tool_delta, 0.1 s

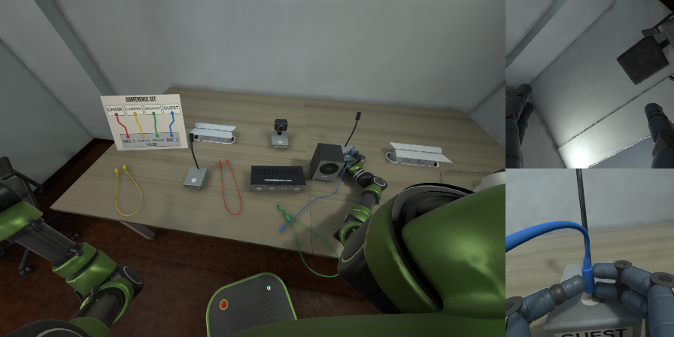R 536 669 659, 18 4 98, 98 1 -18, 6, tips 0 -12 127, 12 11 131, -12 11 131. L -755 350 261, -78 -4 62, -46 70 -54, 126, tips 0 75 145, 12 -74 147, -12 -74 147. Base. Camera 1476, 0 78 63, 100 0 0

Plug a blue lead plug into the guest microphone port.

R496499500500500500494t500507497i500494497m500493496 L500499500i500500500m500500500 B500500500
